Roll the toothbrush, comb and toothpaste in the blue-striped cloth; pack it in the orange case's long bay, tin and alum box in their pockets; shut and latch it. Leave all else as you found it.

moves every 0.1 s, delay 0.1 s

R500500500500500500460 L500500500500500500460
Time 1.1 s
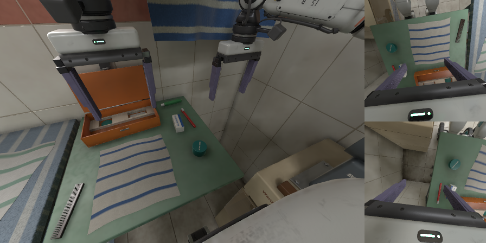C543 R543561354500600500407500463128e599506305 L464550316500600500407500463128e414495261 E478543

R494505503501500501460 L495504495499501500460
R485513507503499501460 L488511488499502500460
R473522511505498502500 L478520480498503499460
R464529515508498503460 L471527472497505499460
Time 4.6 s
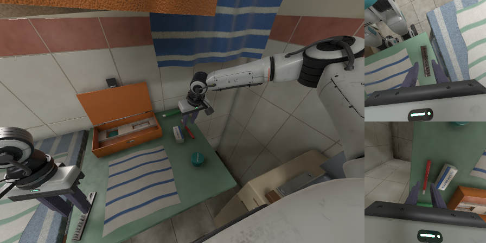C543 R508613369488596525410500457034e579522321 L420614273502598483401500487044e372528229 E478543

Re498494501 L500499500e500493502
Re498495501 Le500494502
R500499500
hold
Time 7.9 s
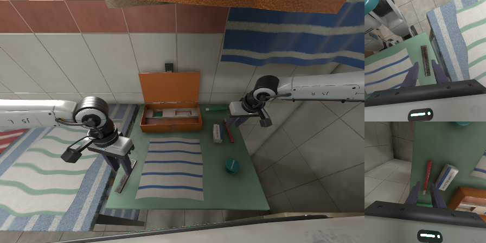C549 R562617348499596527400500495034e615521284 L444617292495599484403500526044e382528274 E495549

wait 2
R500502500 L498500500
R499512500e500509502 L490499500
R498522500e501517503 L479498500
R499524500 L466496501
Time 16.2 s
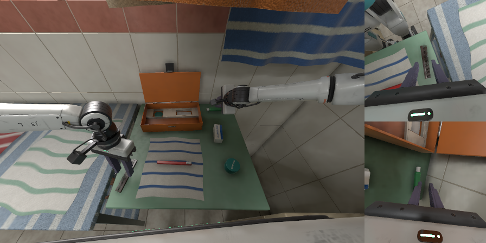C549 R551615387496572570496430571024e602530296 L444621292496598483403500525044e382530275 E496549

L499515500
L500516500
L500514501
L499508500
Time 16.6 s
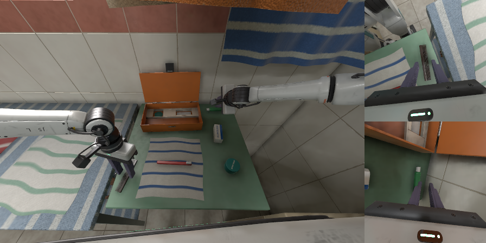C549 R551614387496572570496430571024e602530296 L444627292496599483403500526044e383533275 E496549

hold
L500500500
hold
R500501500499500500516 L501500500500500501477
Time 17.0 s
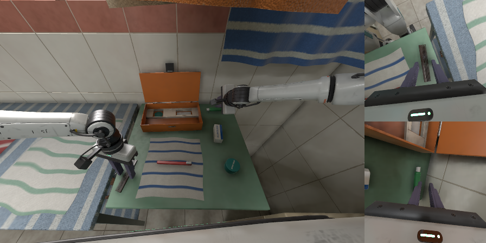C549 R551614387496572570496430571024e602530296 L444628292496599483403500526044e383534275 E496549

R501502500
R502504500498500500500 L501500500500500500500
R502506500497500500500 L501500500
R501505500497500500500 L501500500
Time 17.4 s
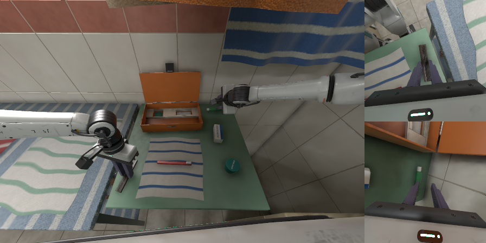C549 R551616387496573568496432573040e602530296 L444628292495599484403499526023e383534276 E496549

R501505500497500500500 L501500500
R501505501498500500500 L502500499500500500496
R501505500498499499500e499505501
R502506500497500499500e500506500 L501498500
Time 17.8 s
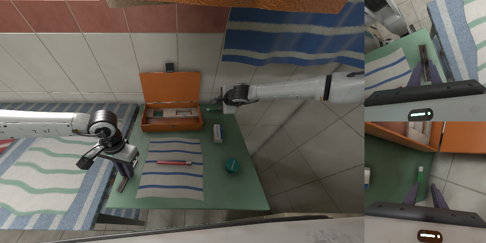C549 R551618387496576565495435576040e601530297 L445628292495598483403500526023e384534276 E496549

R502505500497500500500e500503500 L501487500
R501504500497500500500e498500501 L501476500500499500500
R501505500497500500500 L504472500500495500500
R501506500497500500500 L509476500501490500500e500487499
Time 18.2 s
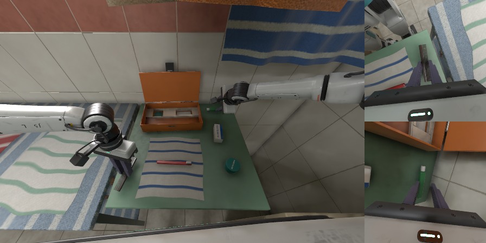C549 R552620387496579561495439579040e600531297 L445620292496599484403500524023e383531275 E496549

R501505500496500500500 L517487501502482501500e506490506
R501506500495500499500 L524499502502474501500e510498511
R500506500495500499500 L526504502502470500500e512502512
R500506500494500500500 L526504503503470500500
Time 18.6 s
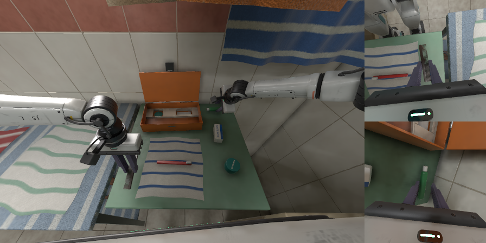C549 R553622387497582557495443582040e598531299 L452616293498599485400498499023e386527278 E496549

R500505500494500500500 L527504503503470500500
R500505501494500500500 L527505502502469499500
R501505502490500499500 L527505502501469498500
R500506501486500499500 L527504502501470498500
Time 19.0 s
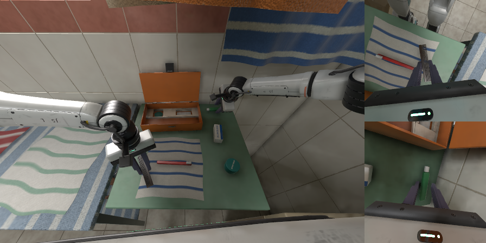C549 R553625387497588547495452588040e595532300 L465619294505599490414499449023e391529283 E496549

R499506501485500499500 L526504502500470498500e514501510
R499506501486500499500 L526504502500469498500
R499505500492499500500 L527504502500469498500
R499503500498499500500 L527504502499470498500
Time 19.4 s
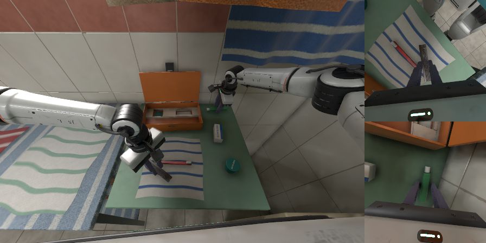C549 R553626388498596527494473596040e585537305 L477620294511599494447501415023e398530288 E496549

L526504502498471497500
L524504502499472497500
L518506502499479498500
L511509501500487499500
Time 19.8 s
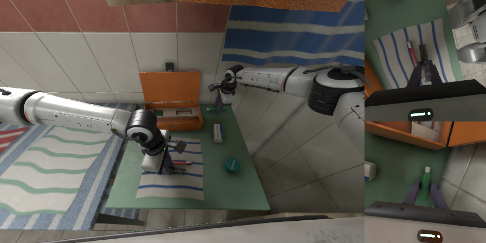C549 R553626388498596527493473596040e583537305 L488622295516599498486500401023e405533292 E496549

L505513501500494499500
L501514501500498499500
L500509500
hold
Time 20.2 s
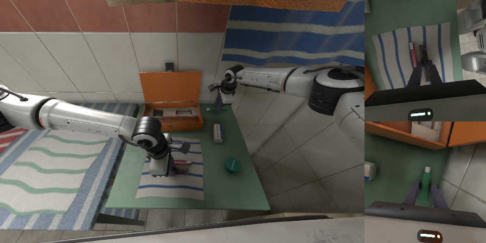C549 R553626388498596527493473596040e583537305 L490627295517598499495500400023e407537293 E496549

hold
R500503500500501500482 L500500500500500500510
L500499500
R501503500
L500498499
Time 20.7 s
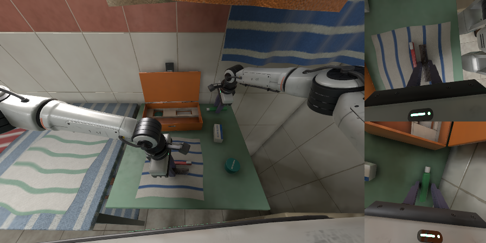C549 R553626388498596527494473596040e583537305 L490628295517598499495500400023e407538293 E496549

R502502501
L499497500
R503501501 L496487501
R503501501502500500495 L489478503
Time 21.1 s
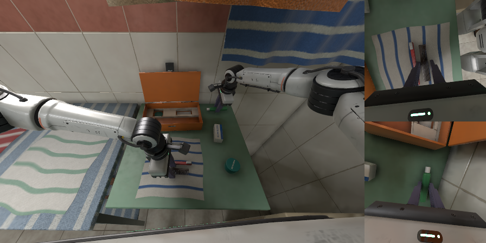C549 R553627388498596527494473596026e583538305 L490626295517598499495500400033e407537293 E496549

R504499501510500500500 L470478503
R503495501518500500500 L451481504500500499500e454485469
R501489500521500501500 L444483503e448486460
R499484499522500502500 L445485503499500499500
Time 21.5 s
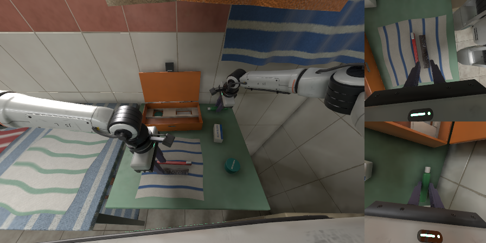C549 R554626388498591540494459591025e591534302 L477617296518598500495501400033e393531285 E496549

R499478498521500502500e529496484 L445485503
R499471499519500502500e529505483 L444485503500500499500
R498463500512500501500 L453487503
R496462496 L465490502
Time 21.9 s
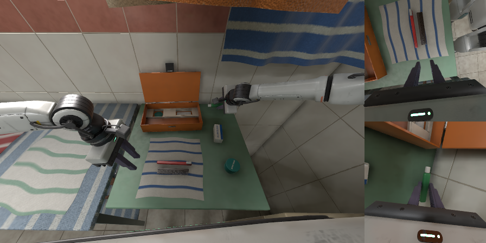C549 R554617388496574567495433574025e603531295 L453611298521598500495501400033e374529263 E496549

R488475483497501500500 L480495502
R477492466491501500500 L493499501
R469501456489501500500e490488505 L499500500
R466505451488502500500e485489508
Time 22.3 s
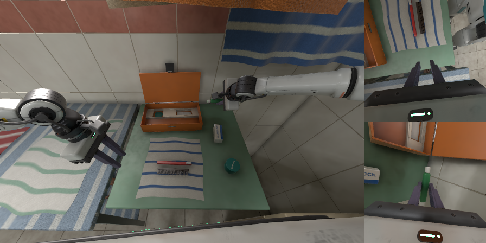C549 R548606380496576565496435576025e605526293 L443608299521598500495501400033e369530255 E496549

R466507449487502499500e484492509
R466507449487501499500e481493510
R465507450487501500500e478494511
R465507449487502500500e475496512
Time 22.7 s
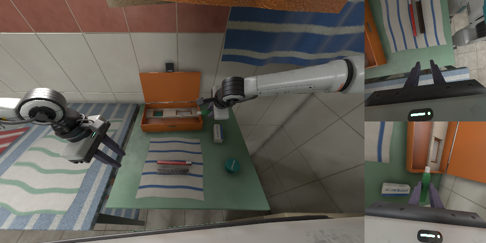C549 R535608360498585552498448585025e599521297 L443608299520598499495501400033e369530255 E496549

R465506449487502500500e474498512
R466506449487502500500e474499511
R466506449487501500500
R465506449487501500500
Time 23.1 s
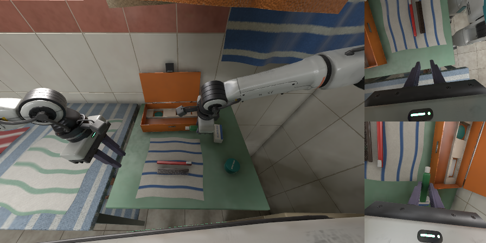C549 R517611335499594533501467594025e587520302 L443608299520598500495501400033e369529255 E496549

R465506449487502500500
R465506449487502500500
R466505450488502500500
R466505450488501501500e467509505
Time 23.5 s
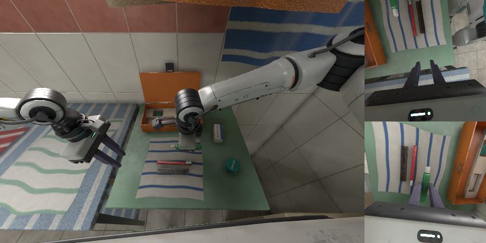C549 R502613313500599514503486599025e573523306 L443608299520598499495500400033e370529255 E496549

R475512462491501501500e473511503
R485522478494501500500
R494525491
R498522498
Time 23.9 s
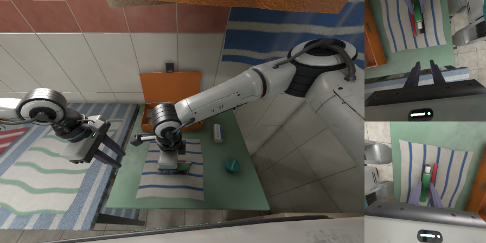C549 R491619296501600500505500600025e561528308 L443608299520598500495501400033e370530255 E496549

R500513500
hold
R501501500
hold
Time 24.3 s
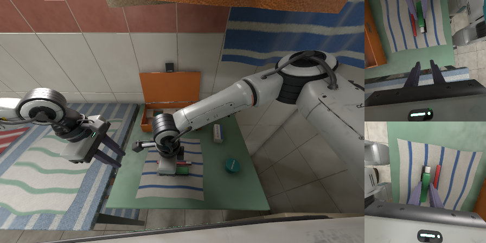C549 R490625295500600500505500600025e559532309 L443608299520598500495501400033e369529255 E496549

hold
hold
hold
hold
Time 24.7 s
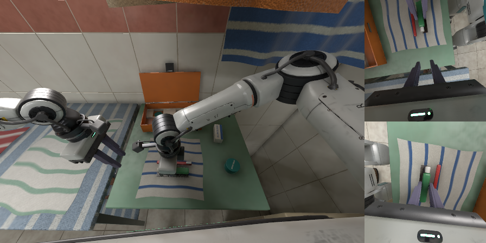C549 R490625295500600500505500600024e560532309 L443608299520598500495501400033e369529255 E496549

R500497499
R500495498
R500496495
R499499494
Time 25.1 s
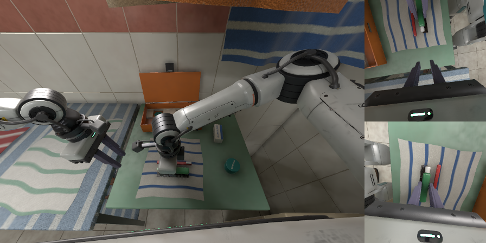C549 R490624295500600500505500600024e560531308 L443608299520598500495501400033e369529255 E496549

R499501496
R500503498
R500503499
hold
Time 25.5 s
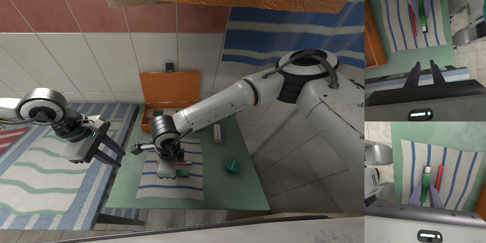C549 R490624293500600500505500600024e559531308 L443608299520598500495501400033e369529255 E496549

hold
hold
R500499500500500500510
R500499500500500500509
R500499500
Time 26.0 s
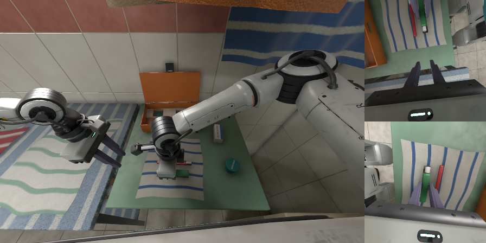C549 R490625293500600500505500600026e559532308 L443608299520598500495501400033e369529255 E496549

R500499500
R500498500
R500496500
R500485500
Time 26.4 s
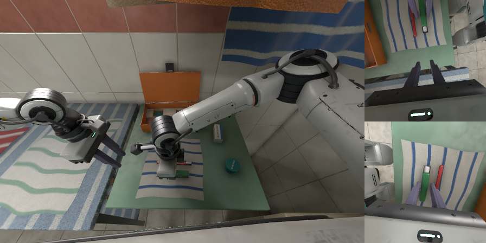C549 R490624293500600500505500600033e559531308 L443608299520598500495501400033e369529255 E496549

R501474499
R503471496500500502500
R508477491500500504500 L501501499
R518497481500500508500 L509505494500500499500
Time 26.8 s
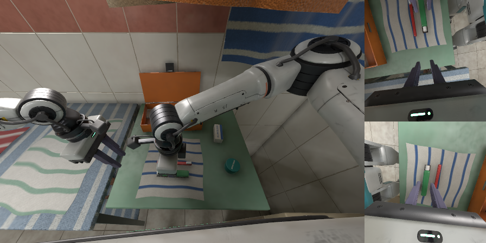C549 R491613292498600500505500600033e562526308 L443608299520598500495501400033e370529255 E496549

R526517472501500512500 L519510486
R529525468500499514500 L529515478499500499500
R526524469500499513500 L537518473499500498500e510504521
R517520478500500508500 L540520471500500498500e515505527
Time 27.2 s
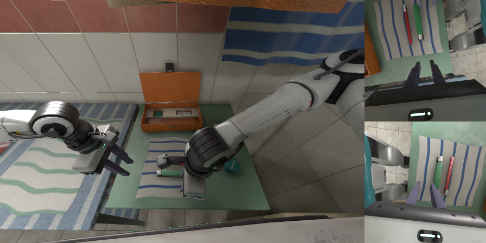C549 R501619281482598501504500600033e580530306 L451612293522598499495500400033e371531259 E496549

R508516489500500504500 L540521470500500497500
R502515496e503509499 L535519473
R501514499 L529516478500499498500
R500508500 L519514487
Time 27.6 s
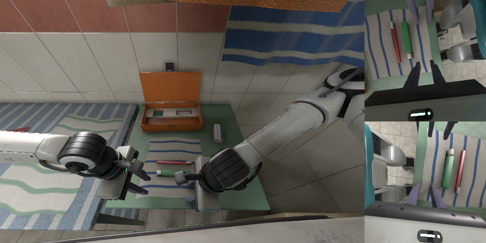C549 R505626275474596501504500600033e588537303 L468621280525597499495500400033e379535271 E496549

R500503500 L509513494
L502513498
L500513500
L500508500
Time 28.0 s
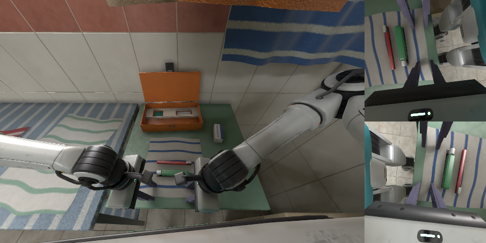C549 R505628275474596501504500600033e588538303 L473627276525597499496500400033e384540276 E496549

L499504500
L499504500499500500500
hold
R500502500499500500467 L499504500499500500467
R500502501 L499504501
R500502503 L499504503
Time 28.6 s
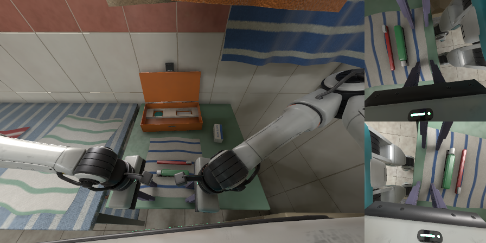C549 R505628275474596502504499600034e588538304 L473628276526597500496501400033e383541276 E496549

hold
hold
hold
hold
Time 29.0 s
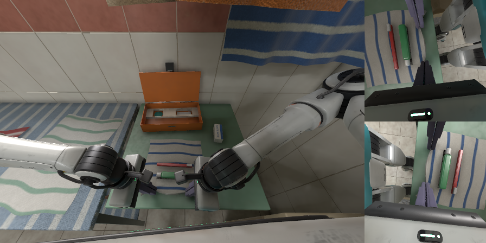C549 R505628276473596501504500600002e588538303 L473628277526596500496501400002e383541276 E496549

hold
hold
R501494503496500499500 L499495502496500501500
R502486507492501499500 L499486507491501501500e503484505
R502481512488501500500 L499481513487501501500
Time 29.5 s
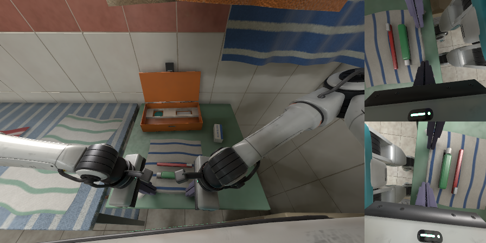C549 R505626276474597499504502600002e589537303 L473627277526597497496498400002e384540276 E496549

R502482515484500500500 L500481516484500501500
R501487518481500500500 L500486518481500501500
R501492520480500501500 L500492521481500501500
R501496519482500501500 L500497521483500501500
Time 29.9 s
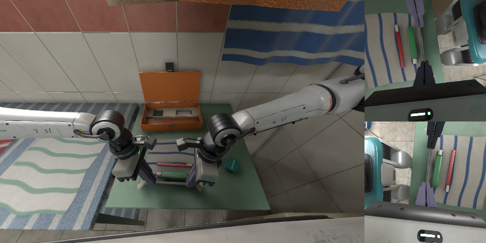C549 R506619283473594478505525597002e595532300 L473619284525593474495475403002e387535280 E496549

R501500515486500501500 L501501517487500501500
R500501508493500500500 L500502510493500500500
R500501502498500500500 L500501503498500500500
hold
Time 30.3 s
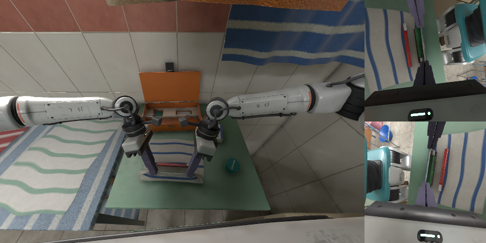C549 R506618289472587459505544590002e595537300 L474619291524587456495456410002e394539285 E496549

hold
hold
R500499500500500500531 L499500500500500500531
R500498500 L499499500
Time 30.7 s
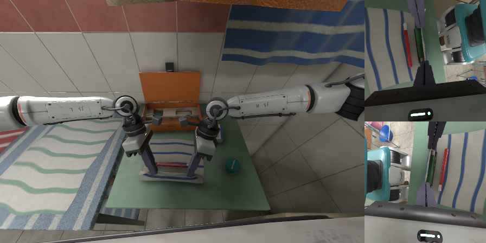C549 R506619289472587459505544590002e595538300 L474619291524587456495456410002e395539285 E496549

L500499501
R500499501 L501499501
R500499501 L500499501
R500498502 L500498502
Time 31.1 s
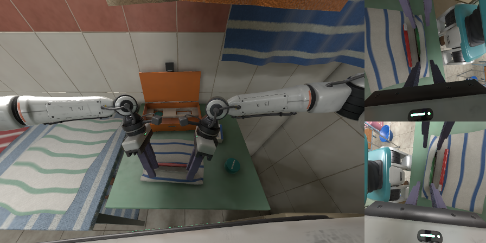C549 R506618289472587459505544590033e595537300 L474618291524587456495456410033e395539286 E496549

R500494506502500500500 L501498510503500500500
R500492515505500500500e498488500 L501500521507500500500
R501499533511500499500 L502504536512500499500
R502508550516500499500 L502508550517500499500
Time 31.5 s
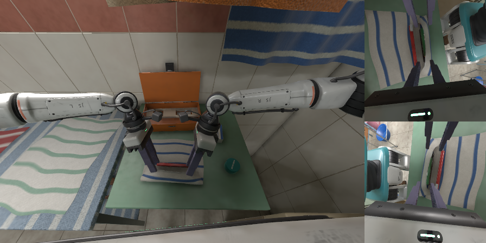C549 R506616294472589464505539592033e595535300 L474618298524590463495463407033e395538286 E496549

R503513557518500499500 L502509557519500499500e509495506
R503513558519500499500e497498502 L502508556518500500500e509496506
R502511553518501499500e494496502 L502507549516500500500e509501505
R501510544515501500500e496496502 L502508540514500499500e505503503
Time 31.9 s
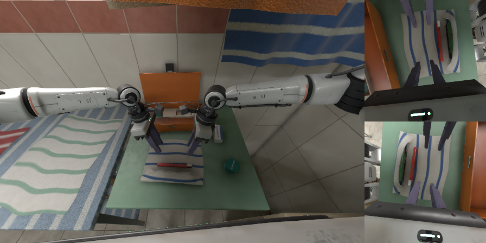C549 R508622319474596489505513599033e593534301 L475623322525596487495488401033e399537288 E496549

R501510528509500500500e498502501 L501509525509500499500
R501511513505500500500 L501509511504500500500
R501514504 L500513503502500500500
R500511501 L500511502
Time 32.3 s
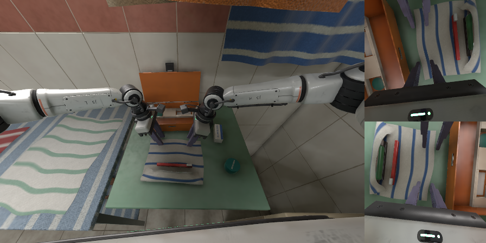C549 R508626329474596501506501600033e591533302 L476626331526597498494499400033e401539289 E496549

R500507499 L499508499
R500503499
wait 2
R500503498500500499467 L499504498499500500467
L499504497
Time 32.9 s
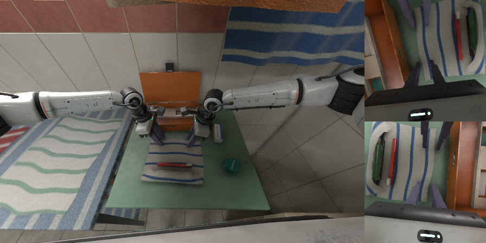C549 R508628330474596501506500600033e590535303 L476628332526596499494500400033e401540290 E496549

R500503498
hold
hold
hold
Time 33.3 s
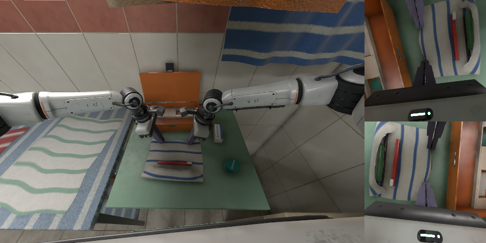C549 R508628329474597502505500600002e590535303 L476628331526596498494500400003e401540290 E496549

hold
hold
R501491495500500500500 L499492495501500501500
R500479491502500500500e503495498 L499480491502500500500e491484495
R499472487503500500500e507482496 L499472487503500500500
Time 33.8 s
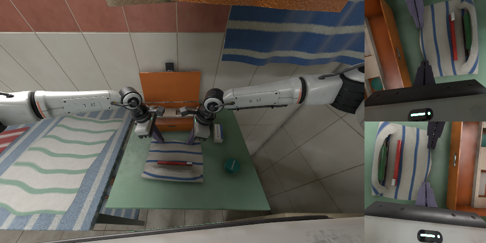C549 R508625327474597502505499600002e591534302 L476625329526597499494501400002e400539289 E496549

R500472483503500500500 L499472483503500500500
R500475479502500500500 L499476479502500500500
R499479476502500500500 L499479475502500500500
R499484472 L498484472
